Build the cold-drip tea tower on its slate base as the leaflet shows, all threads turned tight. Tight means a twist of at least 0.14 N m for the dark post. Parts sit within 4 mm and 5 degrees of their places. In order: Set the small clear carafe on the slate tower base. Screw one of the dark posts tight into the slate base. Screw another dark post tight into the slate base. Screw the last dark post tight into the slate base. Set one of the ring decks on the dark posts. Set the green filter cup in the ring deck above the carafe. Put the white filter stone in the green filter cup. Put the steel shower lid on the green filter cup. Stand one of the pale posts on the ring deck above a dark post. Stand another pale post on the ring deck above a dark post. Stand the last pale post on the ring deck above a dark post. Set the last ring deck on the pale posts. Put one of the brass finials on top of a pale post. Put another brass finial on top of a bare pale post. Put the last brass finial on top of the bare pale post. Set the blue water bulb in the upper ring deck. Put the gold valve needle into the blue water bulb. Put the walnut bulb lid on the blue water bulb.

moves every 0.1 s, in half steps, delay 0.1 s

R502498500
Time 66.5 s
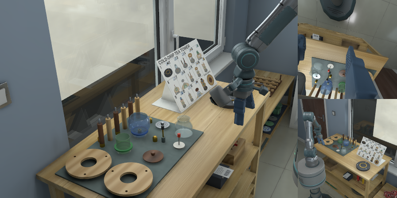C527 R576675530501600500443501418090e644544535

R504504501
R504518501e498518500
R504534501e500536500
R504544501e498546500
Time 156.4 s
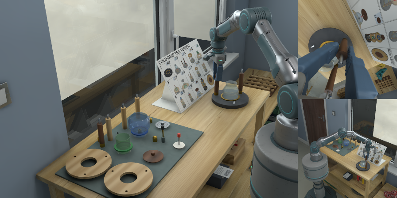C527 R585711703500600499497501600023e608605620

R505496497
hold
hold
R505496495500544500500
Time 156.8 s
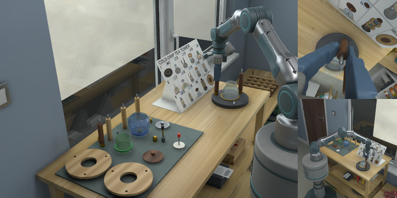C527 R586711703500600500527500596023e608605619

R509496493500588500500
R512496492500606500500
R510496490502600500500
R506496491502564500500
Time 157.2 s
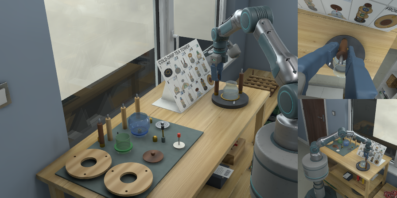C527 R588711702500600499570500571023e609604619

R503496494
hold
hold
R502496498500500500513
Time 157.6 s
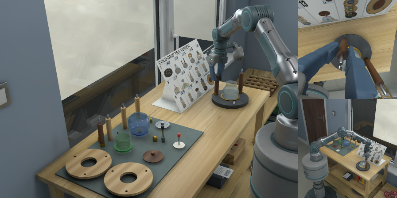C527 R588711701500600500587500549023e609603619

hold
hold
hold
hold
hold
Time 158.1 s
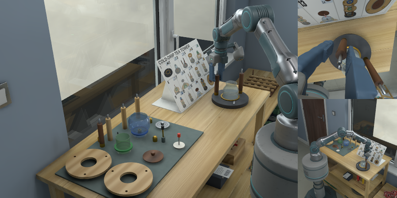C527 R589711702500600500587500549036e609603619

hold
R502496498
R504496499
R504496499
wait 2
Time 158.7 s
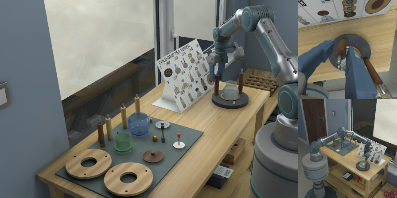C527 R589711702500600500587500549036e610603619

R501474496
R499446496
R495414493
R488396486500498500500
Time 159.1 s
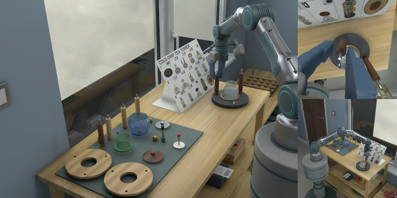C527 R589706702500600500587500549036e610600617

R469392470500484500500
R445408452498466498506
R424438436497440495500
R411466428497418495500
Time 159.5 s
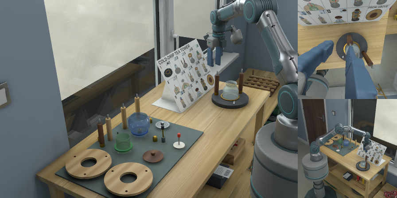C527 R582685696500600500581500559036e608590609

R408488421497408495500
R406496421497408495500
R404500421497408495500
R404500423499408496500
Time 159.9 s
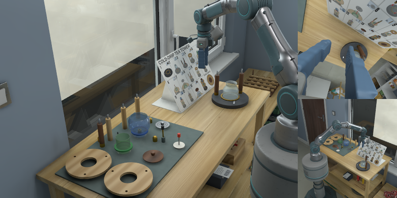C527 R562681681504600499529499596042e599584600

R406500421501408496500
R404498421501408496500
R404498423503408496500
R403500425503408496500
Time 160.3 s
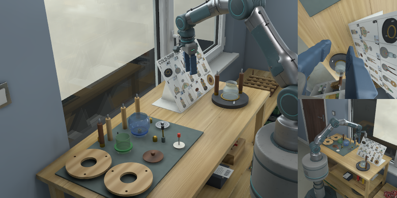C527 R539682663508600504453500588042e587581588

R404500423503408496500
R404500423505408497500
R402500422504408499500
R402500422504408501500
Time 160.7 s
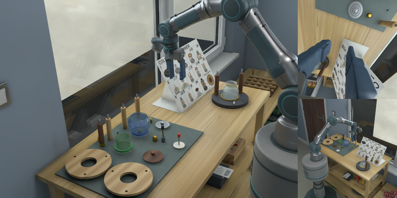C527 R518683647505599512407500538042e578580579

R402500422504408501500
R404500423504408501500
R402500422504408503500
R402500422503408505500
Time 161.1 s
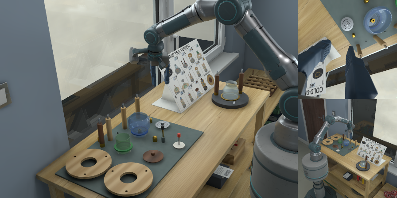C527 R499683633498599516402501479042e573580573

R402500420503406505500
R402500420503406505500
R402500420501408504500
R402500420501408506500
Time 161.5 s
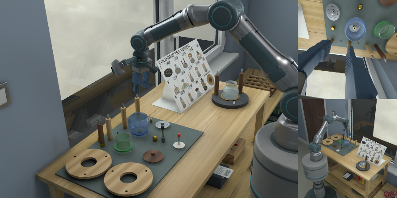C527 R475684614484598511446501416042e563585566

R404500421499408506500
R404500421499408506500
R406500421499408508500
R411504424497412506500
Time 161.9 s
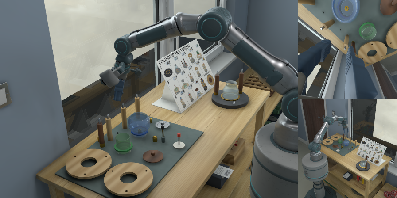C527 R456684599478598500503501400042e555593564

R429520439497432506500
R450538457497456504500
R477546480498478502500
R493542493
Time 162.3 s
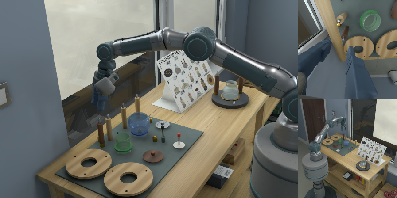C527 R439690585479597487553500415042e542613563

R502524500
R504506501
hold
hold
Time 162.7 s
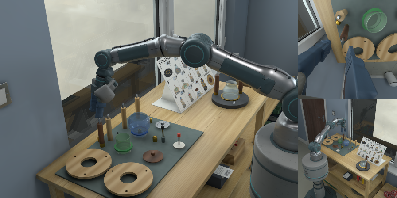C527 R439695584479597486554500416042e542614563

hold
hold
R506496501
R508496503
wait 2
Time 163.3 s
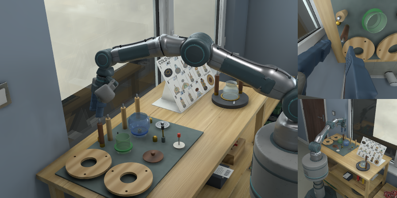C527 R439695585479597486554500416042e542614563

R504498501
hold
R504502501
R504514503
R504530503500500502500
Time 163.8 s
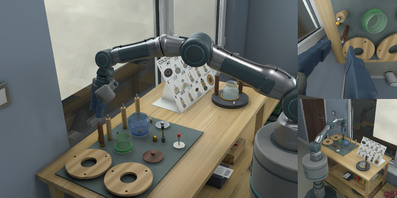C527 R439696585479597486554500416042e542614564

R504544503
R504552503
R504556503
R504552501
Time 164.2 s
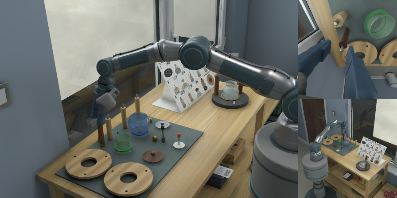C527 R439706586478597486554500416042e541617564

R502540502
R502526502
R501510504
R504502503
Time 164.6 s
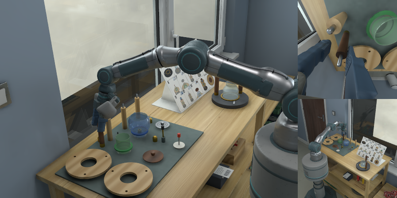C527 R439715586478597486554500416042e539622565

hold
R502498500500500500460
R502498500500500500460
R504496501500500500460
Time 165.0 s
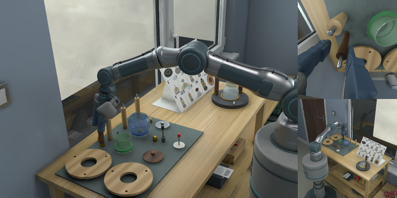C527 R439715586478597486554500416042e539622565

hold
R504496501500500500477
hold
hold
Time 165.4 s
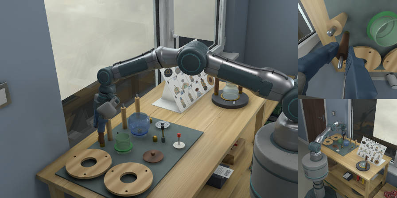C527 R439715586479597486554500416023e539623565

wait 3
R504470499
R504442499
R504406499
R506384501
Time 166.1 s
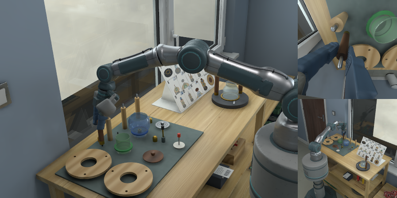C527 R439708586479597486554500416023e541618565

R513370504
R529376511
R556396526500496500500
R584422541500490500500
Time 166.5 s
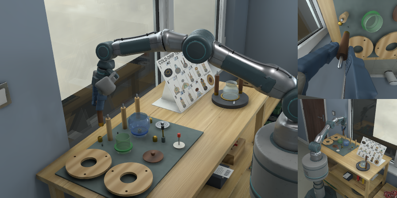C527 R442682588478597486554500416023e548604565

R605456550500486500500
R614486556500484498500
R616504556500484498500
R616510558500484498500
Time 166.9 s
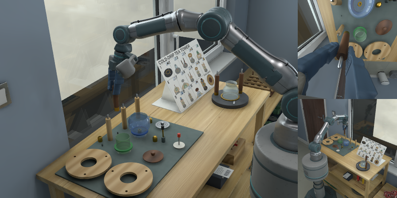C527 R464675599479597484563501422023e563587568

R618512559500484498500
R620512557500484498500
R618510557500482498500
R618510557500482498500
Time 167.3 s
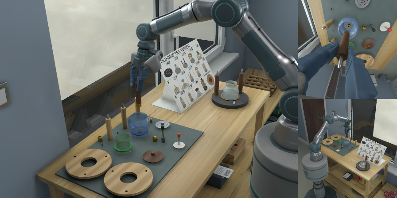C527 R486677610481596482571501429023e573580572

R616510556500484498500
R616510556500484498500
R616510556500484498500
R618512557500484498500
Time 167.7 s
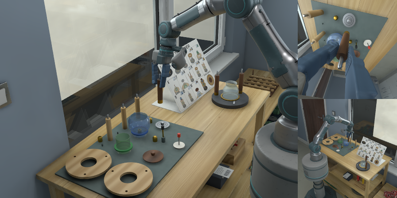C527 R511680622483596479579500439023e584574577

R618512559502484498500
R618512557503482496500
R616510556503482496500
R616510556500484498500
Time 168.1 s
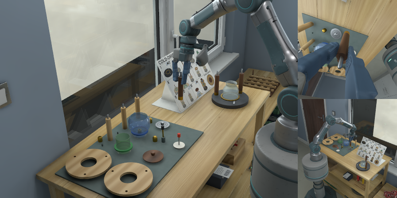C527 R539683635487596477587500451023e597572583

R616510558500484498500
R618512559500484498500
R616512556502484498500
R616512556502482498500
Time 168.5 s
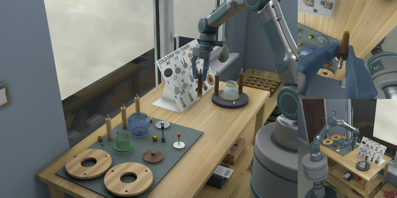C527 R564686648489596475592501461023e606573590

R616510556503482496500
R616510556501484496500
R616510556500484498500
R612514556502484498500
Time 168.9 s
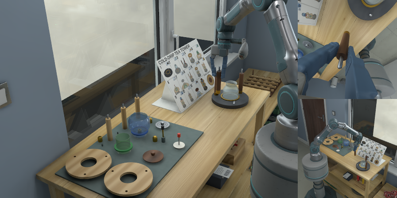C527 R589689660493596474596500473023e615577598

R596528547502488498500
R569542534502492498500
R537550519
R513546506502498498500
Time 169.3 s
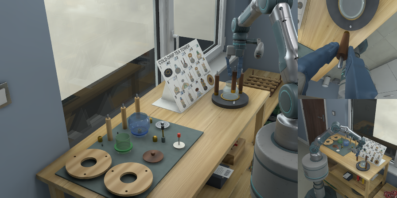C527 R606694668494596474598501481023e621582604

R502528500
hold
hold
hold
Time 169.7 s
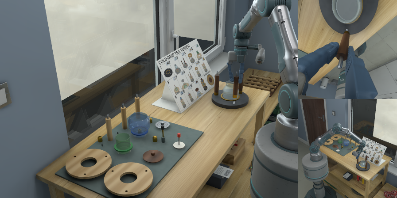C527 R607701669495597475598500482023e621585607

hold
R499496496
R497496495
R497496495
hold
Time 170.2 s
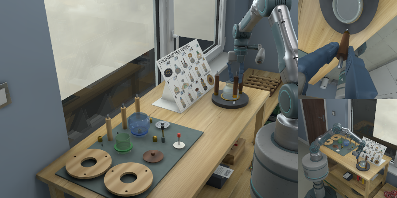C527 R607701669495597475598500482023e621585607

hold
R500514498
R502528500
R502530502
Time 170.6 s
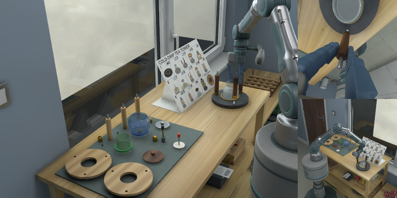C527 R607704669495597475598500482023e621585607

R500524500
R501518496
R501514496
R500508498
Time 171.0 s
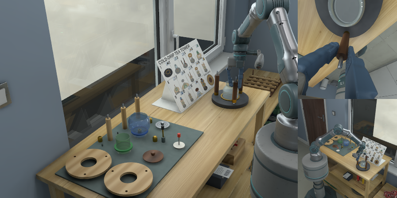C527 R607710669495597475598500482023e620588610

hold
hold
R501498496498500500510
R502496498500498500508
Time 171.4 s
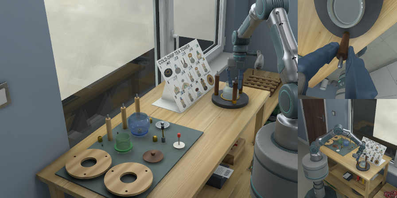C527 R607710670495597475598500481023e620589611

R504496503514492498500
R505496505529486497500
R501496504535484496500
R499496506533484496469
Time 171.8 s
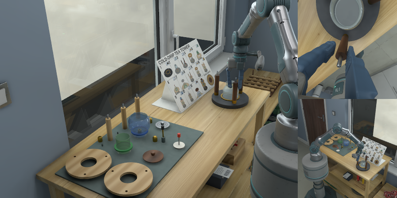C527 R608710671498599487599500488031e620585607

R497496504521490497500
R500498500508506499500
R499496496502550500500
R497496491500594500500
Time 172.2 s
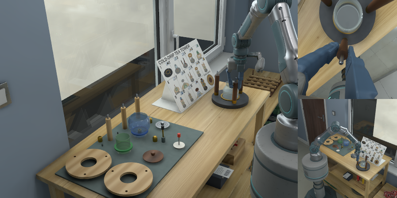C527 R607710671500600499599500488023e619580602

R494498489500616500500
R493498491500620500500
R491498492500620502500
R489498494502622502500
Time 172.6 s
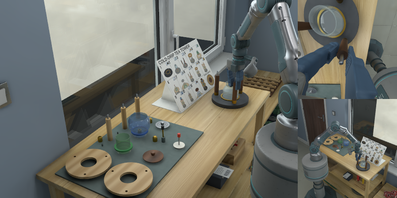C527 R606710669501600500558499418022e618580601

R489498496502622502500
R488498498500622502500
R490498500502620502500
R490498500502620502500
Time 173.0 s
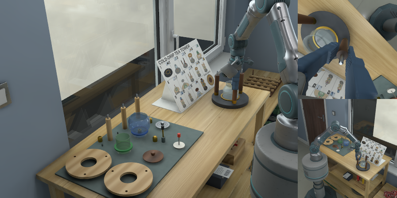C527 R603710669501600499472500404022e617580601

R491496503502620502500
R493496505502620502500
R495496505502620502500
R497496506502620502500
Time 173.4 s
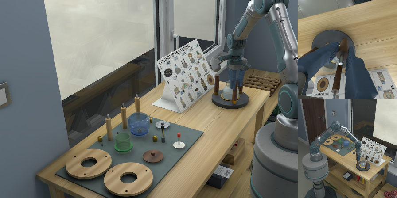C527 R602710671501600499408500462022e616581602

R499496506502620502500
R501496506502620502500
R503496505502620500500
R505496505502620500500
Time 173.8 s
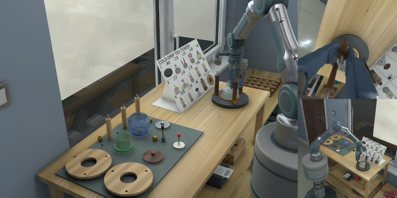C527 R602710674500600499418501557022e616582604

R508496503502620500500
R508496501502620500500
R508496499502622500500
R509496497502622500500
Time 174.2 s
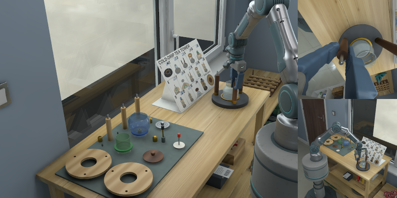C527 R604710675500600499481501598022e617582604

R509496495502620500500
R507496493502620500500
R506496491502620500500
R504496490502612500500
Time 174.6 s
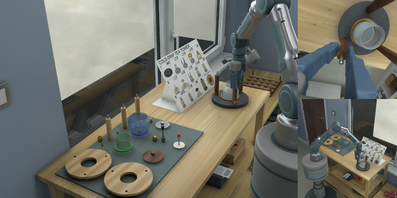C527 R607710674500600500565500576022e618582604

R501496494500572500500
hold
hold
R498496500
